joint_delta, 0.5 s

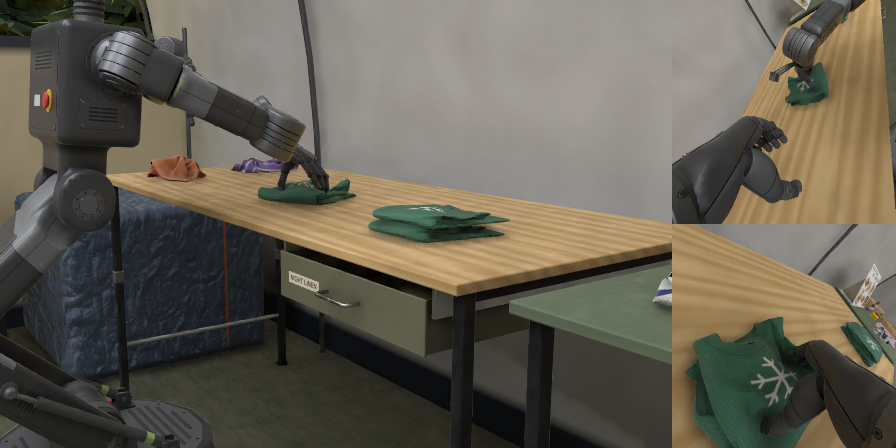R joints 68 14 -75 92 29 -116 113, 514 -70 803, 1 0 -100, 63 -78 1, 93, tips 16 -8 123, 21 95 127, 4 106 125, -12 107 122, -28 104 102. L joints 68 76 -47 124 95 -70 -2, 402 258 969, 0 -1 -100, -67 74 0, 60, tips 15 -10 124, 21 -84 126, 4 -84 125, -12 -84 121, -27 -87 109. Torso joints 232. Base. Camera -466 -1696 1062, 54 82 -18, 83 -55 0

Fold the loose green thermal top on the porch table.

R529497469480550500552501t501501500i500501500m499501500r500500500l500501500 L500500500500500500500501t500500500i500500500m500500500r500500500 B500500500
